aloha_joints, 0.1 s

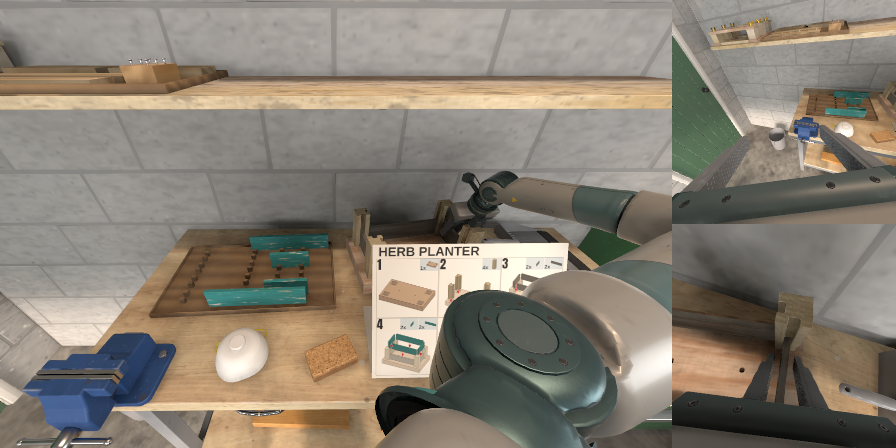R joints 86 121 -98 101 -102 51 23, 276 -844 972, 38 -30 -88, -62 -79 0, 34. L joints 115 85 -35 140 119 -91 -136, 331 328 1397, 76 -34 -55, -42 -91 -2, 128. Torso joints 747. Base. Head -49 35. Camera 109 -67 1489, 54 -61 -57, -75 -66 0
[2.004, 1.478, -0.609, 2.440, 2.084, -1.597, -2.381, 1.00, 1.495, 2.105, -1.719, 1.762, -1.772, 0.884, 0.409, 0.26, 0.747, 0.000, 0.000, 0.000, -0.849, 0.611]

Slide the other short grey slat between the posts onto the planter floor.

[2.004, 1.477, -0.609, 2.440, 2.085, -1.597, -2.381, 1.00, 1.494, 2.105, -1.716, 1.764, -1.773, 0.885, 0.409, 0.26, 0.747, 0.000, 0.000, 0.000, -0.847, 0.611]
